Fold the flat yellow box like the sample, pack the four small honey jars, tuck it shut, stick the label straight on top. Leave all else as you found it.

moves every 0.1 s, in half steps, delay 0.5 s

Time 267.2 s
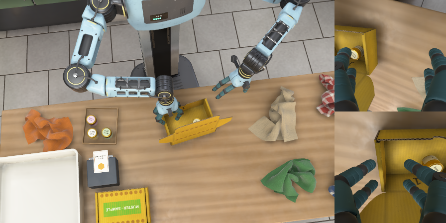C571 R491825363506598483595499530041t519471630i519528631m481529631r481471631e408761383 L561814389475596489591527532112t519566631i519434631m481434632r481566631e617758459

R327502515
R330502516
R331502514
R331502514e461464632
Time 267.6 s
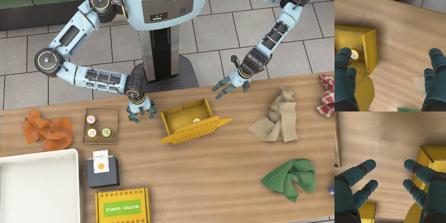C571 R463825365506598483595499530041t519471630i519528631m481529631r481471631e386756399 L561814389475596489591527532112t519566631i519434631m481434632r481566631e617758459

R339502513
R382500511
hold
hold
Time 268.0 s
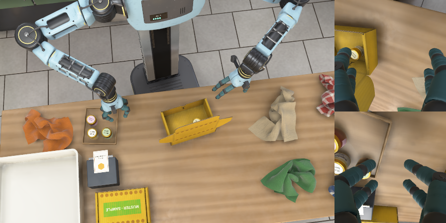C571 R436826367506598483595499530041t519471630i519528631m481529631r481471631e372749423 L561814389475596489591527532112t519566631i519434631m481434632r481566631e617758459

hold
R498500501
hold
hold
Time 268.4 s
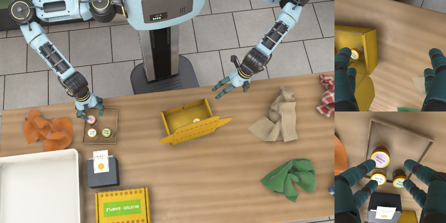C571 R413826369506598483595499530041t519471630i519528631m481529631r481471631e369745438 L561814389476596489591527532112t519566631i519434631m481434632r481566631e617758458

R502526491
R505552482
R505566482
R505562488
